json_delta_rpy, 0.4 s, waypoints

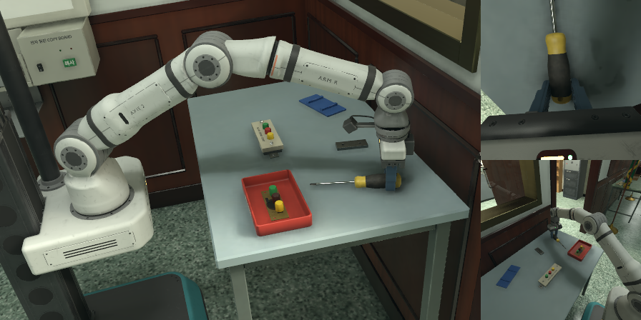R 717 -275 779, 4 6 -100, 41 91 7, 32. Base. Camera 240 -1089 1414, 15 84 -51, 96 -24 -12

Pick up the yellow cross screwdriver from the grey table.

{"arm": {"position": {"x": -3.6, "y": -3.4, "z": 12.5}, "rotation": {"roll": 1.8, "pitch": 5.0, "yaw": -0.9}, "grip": 0.28}, "base": {"forward": -0.2, "left": 0.0, "turn_left": 0.0}}
